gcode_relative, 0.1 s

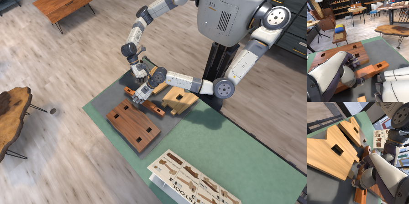R 529 -212 86, 25 0 -97, 0 100 0, 26, tips 15 18 124, 15 75 125, 6 44 75, -10 40 66, -21 39 60. L 613 -148 102, 3 -45 -89, -100 -7 0, 45, tips 15 -17 124, 21 -77 126, 4 -77 125, -12 -77 122, -28 -79 109. Base. Camera 838 333 946, -26 -39 -88, -71 70 -10

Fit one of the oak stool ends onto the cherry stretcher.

T1 G91 G1 X0.3 Y-1.3 Z-9.2 A0.0 B0.0 C0.0 S26.0
T2 G91 G1 X0.2 Y-0.9 Z-13.5 A0.0 B0.0 C0.0 S45.1
